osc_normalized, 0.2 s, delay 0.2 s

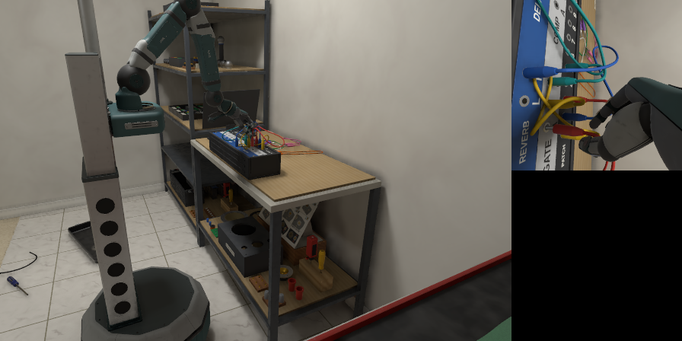R 538 12 968, 43 -44 -79, 75 66 5, 7, tips 15 31 125, 15 63 125, 7 44 74. Base. Camera -73 -1338 1339, 40 85 -35, 91 -42 0

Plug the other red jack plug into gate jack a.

[0.000, 0.000, 0.000, 0.000, 0.000, 0.000, 1.00, 0.001, 0.022, -0.006, -0.001, -0.020, 0.000, 0.000, 0.000, 0.000, 0.000, 0.000, 0.000]
